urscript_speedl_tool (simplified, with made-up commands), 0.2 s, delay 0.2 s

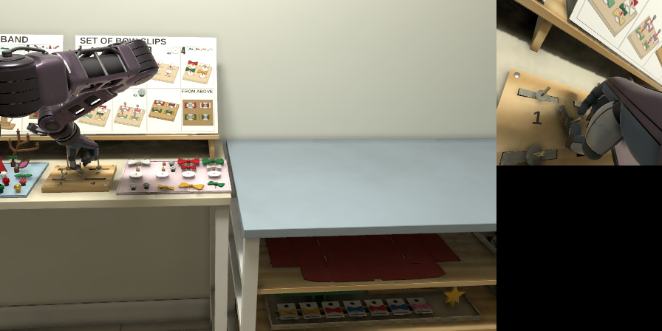R -438 544 1262, 0 100 0, 41 0 91, 6, tips 14 26 90, 15 53 92, 6 36 62, -8 34 55, -18 33 50. Base. Camera 578, 1 38 92, 100 -3 0

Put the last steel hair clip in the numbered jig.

speedl(in_tool([0.000, 0.000, 0.000, 0.00, 0.00, 0.00]), a=5)
rq_move(237)
set_thumb([0.000, 0.000, 0.000])
set_index([0.000, 0.000, 0.000])
set_middle([0.000, 0.000, 0.000])
set_ring([0.000, 0.000, 0.000])
set_little([0.000, 0.000, 0.000])
set_base([0.000, 0.000, 0.00])
